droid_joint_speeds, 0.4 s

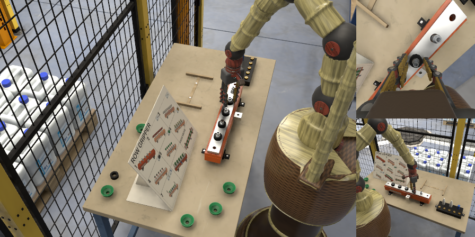R joints 11 8 42 105 0 24 18, 469 -82 932, 1 0 -100, -48 -88 0, 43. Torso joints 303. Base. Camera -142 1054 2136, 44 -54 -72, -79 -61 -2

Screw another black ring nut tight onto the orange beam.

[0.00, 0.00, 0.00, 0.00, 0.00, 0.00, -0.04, 0.83, 0.000, 0.000, 0.000, 0.000]
